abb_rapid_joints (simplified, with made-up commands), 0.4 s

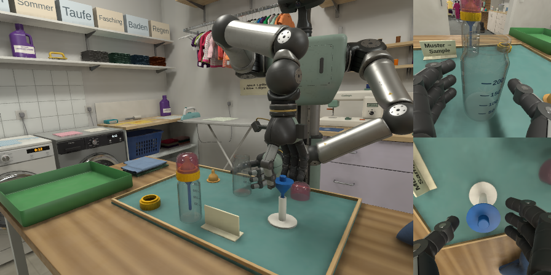R joints 105 9 -124 67 -66 25 6, 643 -97 126, 1 0 -100, -81 58 0, 65, tips 0 -42 145, 23 41 147, 0 41 147, -23 41 147. L joints 54 9 -121 96 55 -38 137, 484 -207 70, 72 -67 -17, -68 -73 0, 74, tips 0 47 145, 23 -45 147, 0 -45 147, -23 -45 147. Torso joints 770. Base. Camera 1219 -114 337, -94 -27 -19, -27 96 -5
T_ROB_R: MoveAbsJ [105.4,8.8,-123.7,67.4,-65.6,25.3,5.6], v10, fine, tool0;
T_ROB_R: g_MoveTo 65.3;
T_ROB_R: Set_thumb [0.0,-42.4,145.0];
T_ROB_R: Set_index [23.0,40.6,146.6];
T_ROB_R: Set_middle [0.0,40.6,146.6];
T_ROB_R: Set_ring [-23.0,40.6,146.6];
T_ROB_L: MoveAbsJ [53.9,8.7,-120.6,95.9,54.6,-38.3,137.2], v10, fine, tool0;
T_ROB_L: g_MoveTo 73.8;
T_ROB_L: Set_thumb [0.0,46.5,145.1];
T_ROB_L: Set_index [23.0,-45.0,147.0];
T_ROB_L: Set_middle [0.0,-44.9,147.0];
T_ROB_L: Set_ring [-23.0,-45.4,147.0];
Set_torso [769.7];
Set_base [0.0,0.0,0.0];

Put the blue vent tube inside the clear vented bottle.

T_ROB_R: MoveAbsJ [105.2,8.8,-123.7,67.3,-65.5,25.1,5.6], v10, fine, tool0;
T_ROB_R: g_MoveTo 63.1;
T_ROB_R: Set_thumb [0.0,-40.4,145.0];
T_ROB_R: Set_index [23.0,38.6,146.6];
T_ROB_R: Set_middle [0.0,38.6,146.6];
T_ROB_R: Set_ring [-23.0,38.6,146.6];
T_ROB_L: MoveAbsJ [53.9,8.4,-120.3,95.2,53.9,-38.2,137.8], v10, fine, tool0;
T_ROB_L: g_MoveTo 73.9;
T_ROB_L: Set_thumb [0.0,45.3,145.2];
T_ROB_L: Set_index [23.0,-43.9,146.9];
T_ROB_L: Set_middle [0.0,-43.9,146.9];
T_ROB_L: Set_ring [-23.0,-44.7,147.1];
Set_base [0.0,0.1,0.0];
